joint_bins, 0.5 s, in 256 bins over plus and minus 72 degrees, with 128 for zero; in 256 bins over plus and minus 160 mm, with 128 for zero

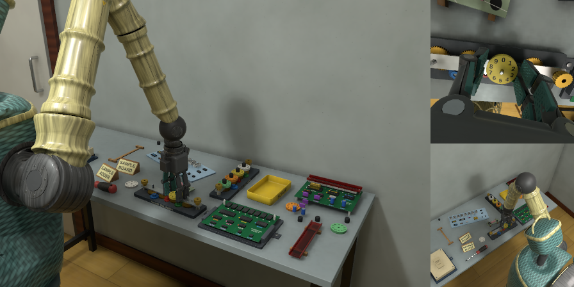R joints 150 -9 -7 135 37 -19 -19, 524 -236 48, 1 0 -100, -30 -96 0, 53. Torso joints 545. Base. Camera -483 -908 715, 82 43 -38, 46 -89 0

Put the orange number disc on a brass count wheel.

133 126 125 127 124 121 127 151 128 128 128 128
